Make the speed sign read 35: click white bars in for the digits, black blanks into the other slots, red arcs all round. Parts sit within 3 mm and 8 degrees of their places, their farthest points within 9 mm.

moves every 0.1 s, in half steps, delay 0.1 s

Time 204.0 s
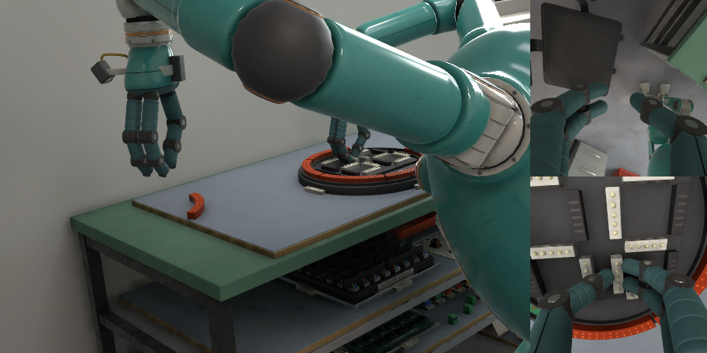C516 R539604635496600496423495437006t500487645i512511646m488511647e611531658 L463557476498600495534506594023t500521645i512480646m488480646e503519419

hold
hold
Rt500508497i500494498m500494498
Rt500499500i500499500m500499500
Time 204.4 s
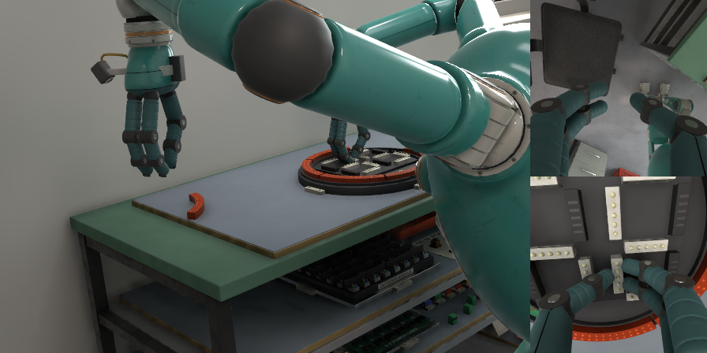C516 R539604635496600496423495437007t500487645i512511646m488511647e611532658 L462558476498600495534506594023t500521645i512480646m488480646e503519419

Rt500498500i500501500m500501500
Rt500497500i500502500m500502500
Rt500497500i500503499m500503499
hold
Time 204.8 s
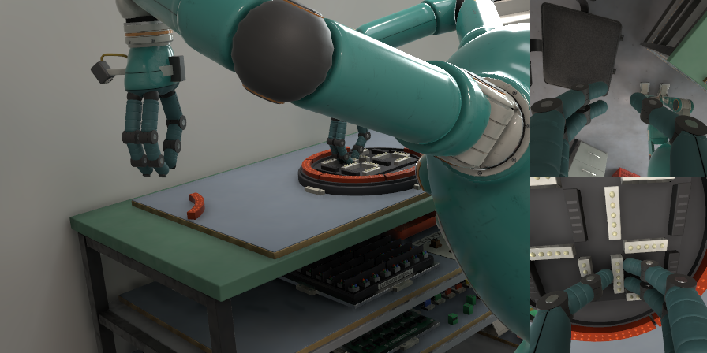C516 R539604635496600496423495437011t500485644i512513647m488514647e611532658 L462558476498600494534506594023t500521645i512480646m488480646e503519419

Rt500497501
R500500500t500497501
R500494500501500498500t500496501
R500482500505500494500
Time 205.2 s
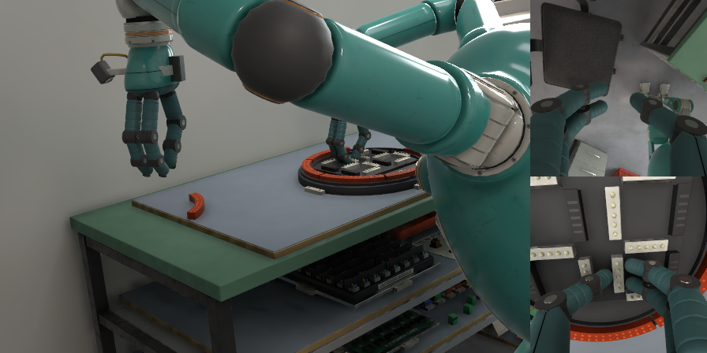C516 R539604635497600496423495437015t500483645i512515646m488515646e611532658 L462558476498600494534506594023t500521645i512480646m488480646e503519419

R503476502509500492500t500500501i500501500m500502500
R510480510512500487500t500501500
R515488513512500487500t500501500m500501500
R512498511510500490500
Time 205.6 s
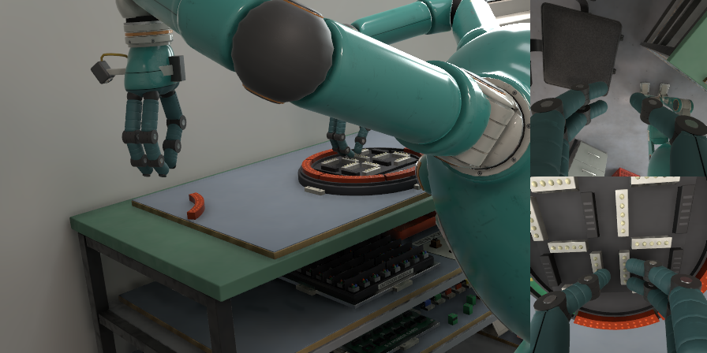C516 R541600637505600504423507437016t500483645i512516646m488517646e608532659 L462558476498600494534506594023t500521645i512480646m488480646e503519419

R508506506
R503512502
R500516500
R498520499
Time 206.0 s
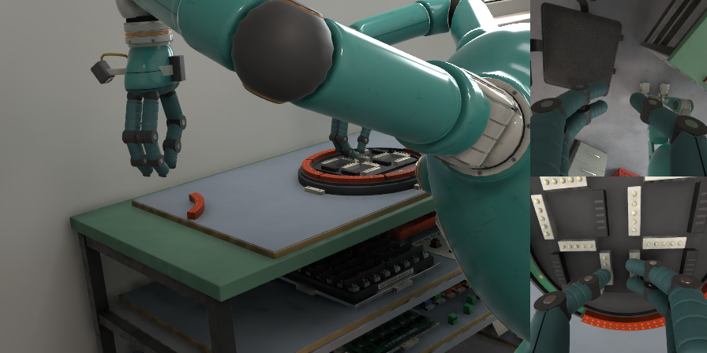C516 R542601638507600506423509437015t500483645i512515645m488515645e607533659 L463557476498600495534506594023t500521645i512480646m488480646e503519419

R500526500501500498500i500502501m500502501
R503532502i500504502
R503536502i500505503m500505503
Rt500500501i500506504m500506504
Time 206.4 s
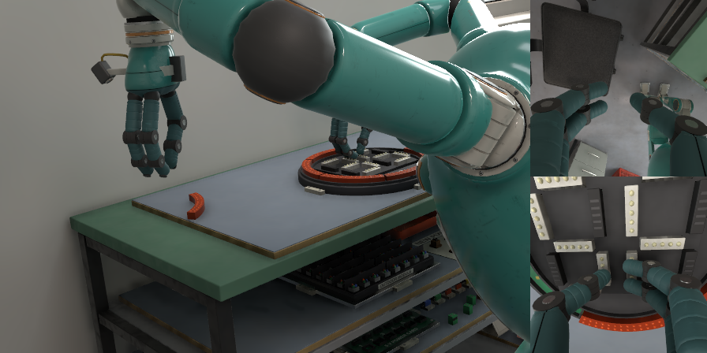C516 R542602638507599507423510437013t500483644i512513644m488513644e607533659 L463558475498600495534506594023t500521645i512480646m488480646e503519419

Ri500507505
Ri500508505m500507504
Rt500500502i500510505m500509504
R505522504t500494502i500517505m500516504
R505498504t500493502i500519505m500518504
R491484496498502499500t500492501i500519504m500518503
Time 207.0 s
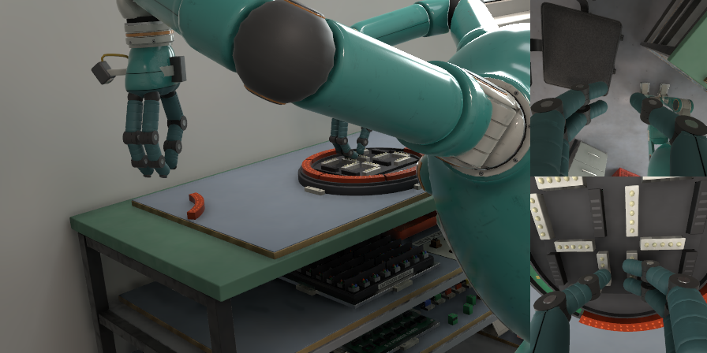C516 R542601638508599507423510437017t500481646i512515646m488515646e607533659 L463558476498600495534506594023t500521645i512480646m488480646e503520419

R464478481499506502500t500498500i500517503m500515503
R440482470499512502500t500501499i500505500m500502500e436510510
R421486462498518503500i500494498m500494498e417514508
R411492459496520505500i500491498m500492498
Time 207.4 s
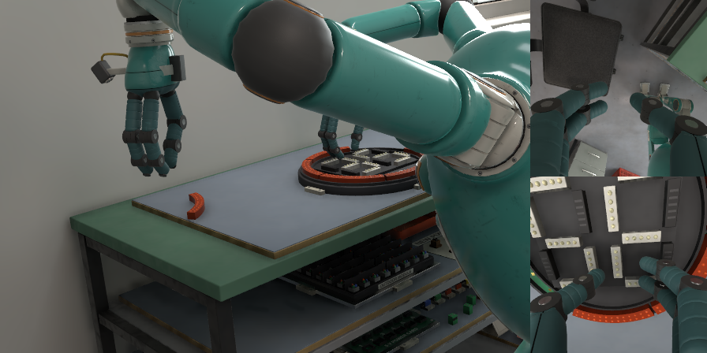C516 R533598634507600505419509442036t500477646i512531649m488529649e594535660 L462557476498600495534506594023t500521645i512480646m488480646e503519419

R410498456496520505500i500492498m500494499
R409498455496518505500
R409498455496518505500
R409500458498520506500
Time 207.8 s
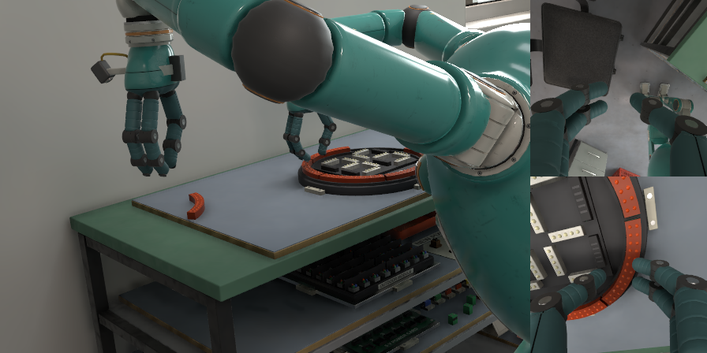C516 R513597624505600502411505454027t500477646i512522647m488522647e573541658 L462557476498600494534506594023t500521645i512480646m488480646e503519419

R409502458498520506500
R409504455498520506500
R409504455498520506500
R410506456498520506500e422506455
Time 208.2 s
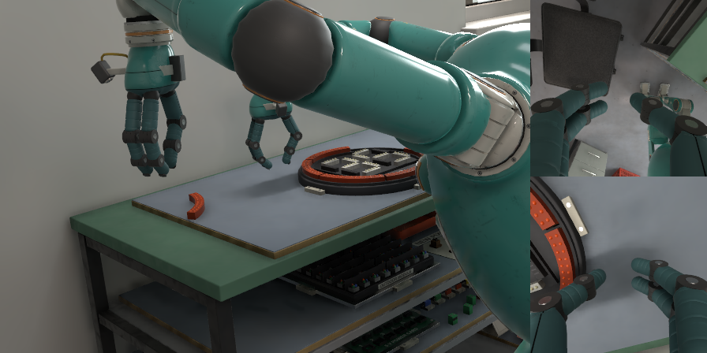C516 R493597614501600500405501468027t500477646i512522647m488522647e555544650 L462557476498600494534506594023t500521645i512480646m488480646e503519419

R409506458498520506500
R409508458498518506500
R410512456498518506500
R420514461499518504500
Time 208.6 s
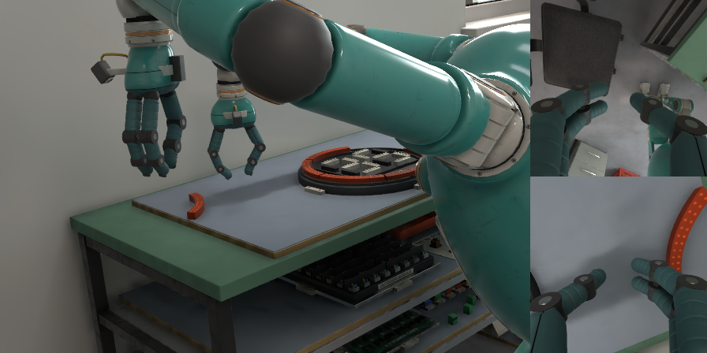C516 R473599605498600499402497482027t500477646i512522647m488522647e539546638 L462557476498600494534506594023t500521645i512480646m488480646e503520419

R432512467499516504500
R451512476499512504500
R471514486
R488510493500504503500
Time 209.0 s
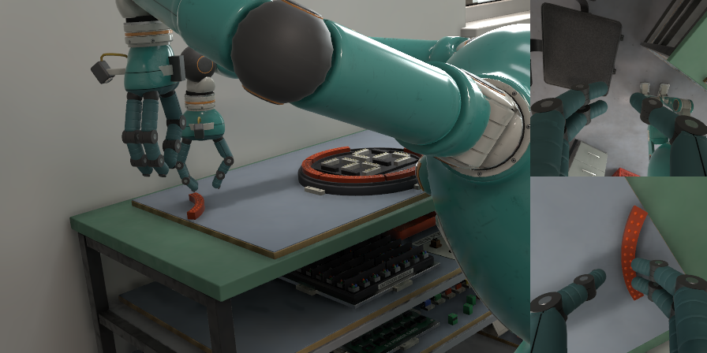C516 R460602598495600499400495492027t500477646i512522647m488522647e531548628 L462557476498600494534506594023t500521645i512480646m488480646e503520419

R497506498
hold
R499500502
hold
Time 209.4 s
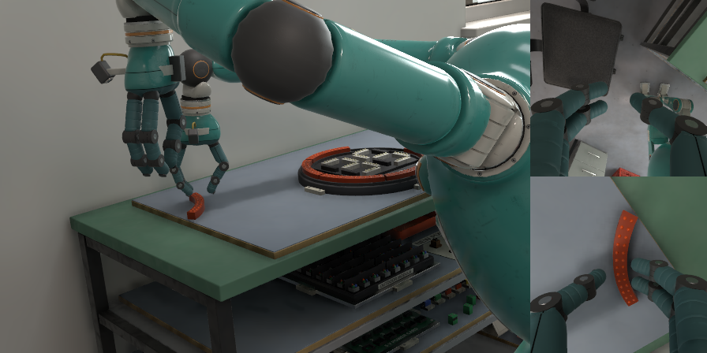C516 R459603598494600500400494494027t500477646i512522647m488522647e531549628 L462557476498600494534506594023t500521645i512480646m488480646e503520419

hold
R497514500500498500500
R496528502500496500500
R498532503
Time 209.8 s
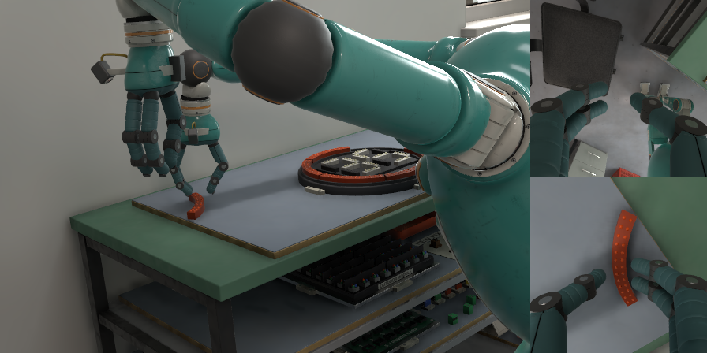C516 R459605598494600500400494492027t500477646i512522647m488522647e530550628 L463557476498600495534506594023t500521645i512480646m488480646e503520419

R499526502500498500500
R501516498
hold
R500500500
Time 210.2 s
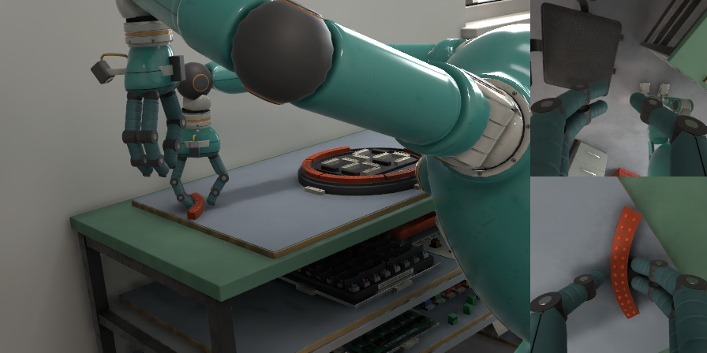C516 R459609598494600499401494491027t500477646i512522647m488522647e530552628 L462558476498600494534506594023t500521645i512480646m488480646e503520419

hold
Rt500505500i500496500m500495500
Ri500495500m500494500
Rt500505500i500495500m500494500
Rt500505500i500495500m500494500
